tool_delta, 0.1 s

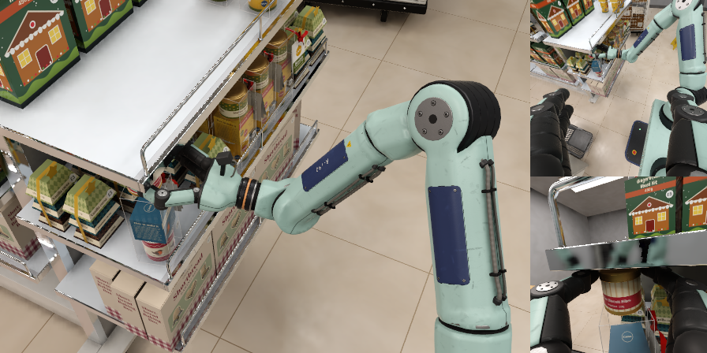R -219 800 721, -97 -13 21, 19 16 97, 89, tips 0 -44 177, 15 45 178, -15 90 178. L -65 534 188, 3 64 76, 100 2 -6, 152, tips 0 92 177, 15 -91 178, -15 -91 178. Camera 1076, 0 75 66, 100 0 0

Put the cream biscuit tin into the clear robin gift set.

R501500500500500500497t500502500i500497500m500500500 L500500500
